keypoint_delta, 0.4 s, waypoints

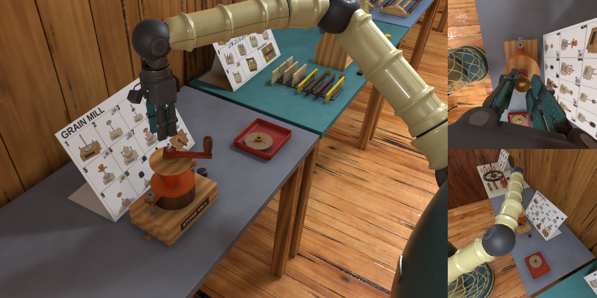R -150 593 807, 0 100 0, -58 1 81, 26. Base. Camera 903, 0 63 77, 100 0 0

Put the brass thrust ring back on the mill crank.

R504515502486501521515501480 B500500500
